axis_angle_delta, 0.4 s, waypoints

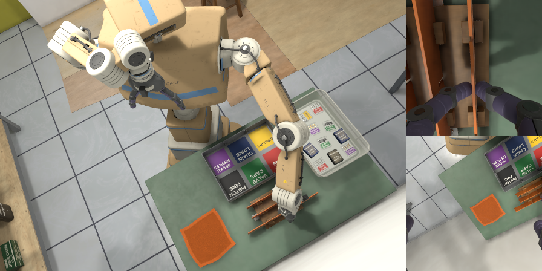R 254 44 618, 9 0 -100, 0 100 0, 126, tips 0 -74 146, 0 74 147. L 439 454 53, 0 0 -100, 83 56 0, 1, tips 0 8 146, 0 -9 147. Base. Camera 658 331 1440, -36 -16 -92, -10 99 -13

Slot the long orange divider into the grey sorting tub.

right position: 0.0 0.0 0.0
left position: 0.0 0.0 0.7; gripper: 0.0; thumb: 0.0 -2.8 -1.9; index: 0.0 4.0 -3.1
base: 0.0 0.0 0.0
